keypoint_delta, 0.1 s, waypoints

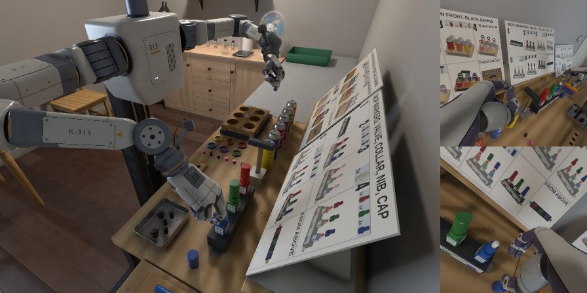R -39 440 331, -2 100 0, 89 2 -45, 36, tips 15 21 124, 24 72 125, 6 72 125, -10 40 66, -22 39 60. L 159 317 805, -56 64 -52, -68 0 74, 0, tips 33 -78 95, 28 -110 121, 5 -40 64, -9 -38 59, -22 -37 55. Base. Camera 601, 0 60 80, 100 1 0

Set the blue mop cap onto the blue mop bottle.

R491510488493500492510499510t500499500i500500500m500500500r500500500l501500500 L499499500503503500503503500t500500500i500499499m500500500r500500499l500500500 B500501500
